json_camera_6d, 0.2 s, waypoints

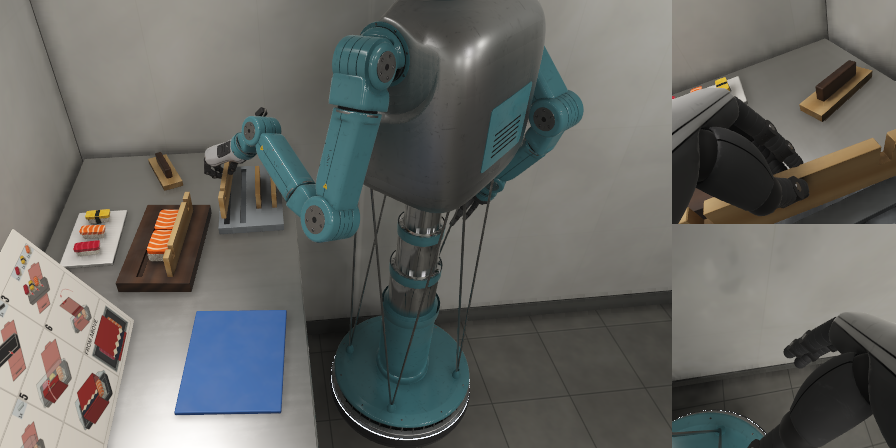R 375 -17 1700, -50 74 44, 46 -21 87, 96, tips 15 -12 123, 21 106 124, 4 106 125. L -283 -135 1410, -6 40 92, 99 -7 10, 8, tips 15 -34 125, 21 -56 126, 4 -58 125. Base. Camera 1794, 1 -77 -64
{"right": {"position": [0.375, -0.017, 1.700], "rotation": [-0.733, -0.639, 0.233, 0.456, -0.207, 0.866], "gripper": 0.096, "thumb": [0.015, -0.012, 0.123], "index": [0.021, 0.106, 0.124], "middle": [0.004, 0.106, 0.125]}, "left": {"position": [-0.283, -0.135, 1.410], "rotation": [-0.104, -0.915, 0.390, 0.993, -0.072, 0.096], "gripper": 0.008, "thumb": [0.015, -0.034, 0.125], "index": [0.021, -0.056, 0.126], "middle": [0.004, -0.058, 0.125]}, "base": [0.000, 0.000, 0.000]}

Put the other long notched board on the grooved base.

{"right": {"position": [0.375, -0.017, 1.700], "rotation": [-0.737, -0.635, 0.231, 0.456, -0.215, 0.864], "gripper": 0.096, "thumb": [0.015, -0.012, 0.123], "index": [0.021, 0.106, 0.124], "middle": [0.004, 0.106, 0.125]}, "left": {"position": [-0.283, -0.174, 1.378], "rotation": [-0.099, -0.910, 0.402, 0.994, -0.068, 0.091], "gripper": 0.000, "thumb": [0.016, -0.045, 0.121], "index": [0.020, -0.048, 0.123], "middle": [0.004, -0.056, 0.125]}, "base": [0.000, 0.000, 0.000]}
